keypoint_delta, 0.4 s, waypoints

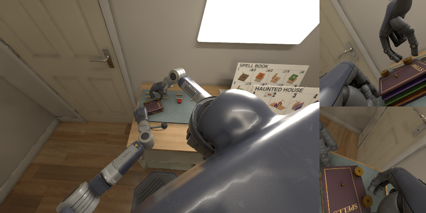R -19 546 507, 0 100 0, -91 0 41, 36, tips 15 22 124, 24 73 125, 6 73 125, -10 40 66, -21 39 59. L -97 572 405, -8 76 65, 30 64 -71, 0, tips 21 -44 80, 18 -46 124, 6 -43 74, -10 -40 66, -22 -39 60. Base. Head -41 52. Camera 627, 0 79 62, 100 0 0

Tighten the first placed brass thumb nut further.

R500500501505500546495499454t500499500i500501500m500501501r500500501l500500501 L499500504502504495499499502t500500500i500498500m500500500r500500500l500500501 B500500500 E504500
